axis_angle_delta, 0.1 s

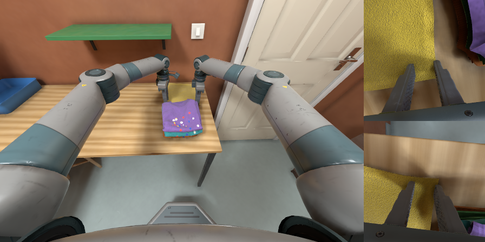R 776 -105 16, 0 0 -100, -100 3 0, 35. L 792 106 16, 1 0 -100, -100 9 -1, 34. Base. Head 0 49. Camera 135 0 555, 66 0 -76, 0 -100 0

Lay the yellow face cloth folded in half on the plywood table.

right position: 0.0 0.0 -0.3; rotation: -0.14 0.99 0.02 0.1
left position: 0.0 0.0 -0.4; rotation: 0.22 0.95 -0.21 0.1
base: 0.0 0.0 0.0
head: -0.1 0.0
